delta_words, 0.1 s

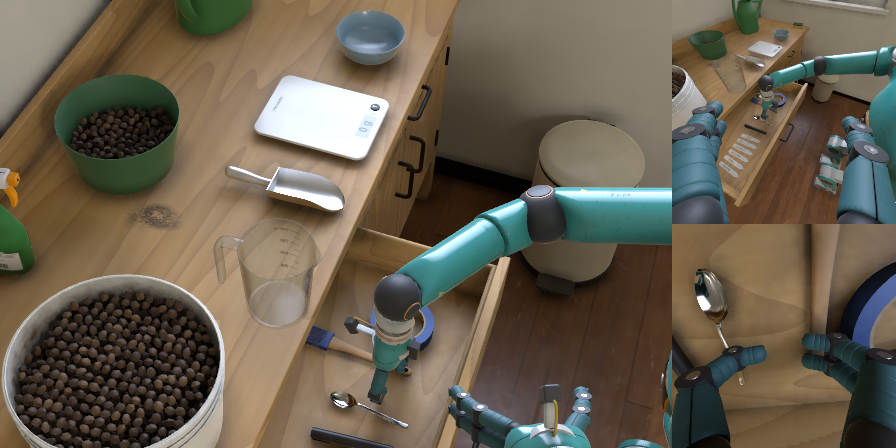R 120 1528 963, 0 100 -1, 41 1 91, 34, tips 0 -26 129, 12 25 130, -12 25 130. L 237 1061 646, -9 50 86, 100 2 9, 126, tips 0 75 145, 12 -74 147, -12 -74 147. Camera 1540, 2 76 65, 100 -2 0

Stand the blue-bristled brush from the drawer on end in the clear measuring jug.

R right 2 away 5 tipaway 0 close 1t500500500i500499500m500499500
